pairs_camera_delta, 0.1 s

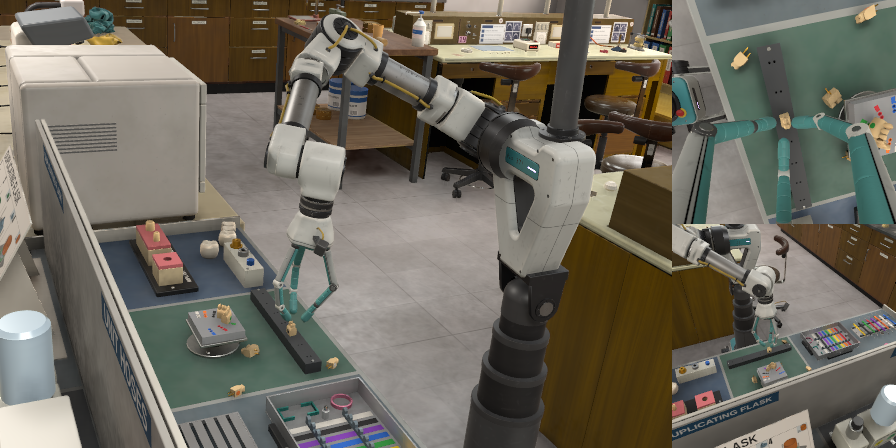R -76 167 1446, -19 92 34, -94 -26 20, 23, tips 0 -18 199, 16 9 200, -16 9 199. Base. Camera 784, 8 -92 -39

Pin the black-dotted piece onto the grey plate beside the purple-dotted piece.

position x=-2 y=+0 z=+0 rotation rx=-5.0 ry=+30.0 rz=+9.1 grip=+1 thumb thumb_x=+0 thumb_y=+0 thumb_z=+0 index index_x=+0 index_y=+0 index_z=+0 middle middle_x=+0 middle_y=+1 middle_z=+0 | base forward=+0 left=+0 turn_left=+0.0
